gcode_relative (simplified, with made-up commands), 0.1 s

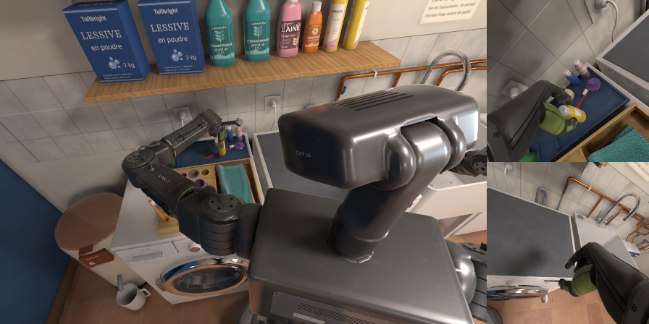R 426 -286 213, 0 18 -98, 100 1 1, 13, tips 15 27 125, 15 67 126, 6 44 74, -9 40 66, -21 39 60. L 556 427 117, 0 1 -100, -96 -28 0, 25, tips 15 -26 124, 23 -64 125, 7 -67 125, -10 -43 56, -22 -42 51. Base. Camera -166 101 788, 67 21 -72, 26 -96 -5

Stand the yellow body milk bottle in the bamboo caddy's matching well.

T1 G91 G1 X0.0 Y0.0 Z0.0 A0.0 B0.0 C0.0 S12.4
T2 G91 G1 X-9.8 Y10.3 Z1.4 A0.1 B-0.1 C0.1 S9.8
